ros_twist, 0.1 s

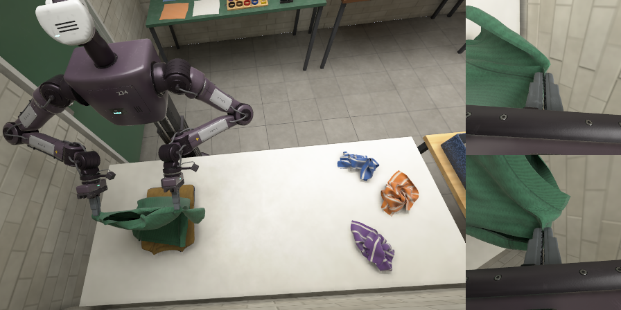R 477 -168 1187, 83 -2 -56, 56 -1 83, 2. L 482 156 1187, 82 -1 -57, 57 -1 82, 2. Base. Camera 708 428 2014, -45 -4 -89, 7 99 -9

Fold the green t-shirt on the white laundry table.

right_twist: {linear: {x: 0.099, y: -0.003, z: 0.154}, angular: {x: 0.00, y: -0.38, z: -0.01}}
right_gripper: {position: 0.000}
left_twist: {linear: {x: 0.092, y: 0.006, z: 0.162}, angular: {x: 0.03, y: -0.32, z: 0.00}}
left_gripper: {position: 0.001}
cmd_vel: {linear: {x: 0.000, y: 0.000}, angular: {z: 0.00}}
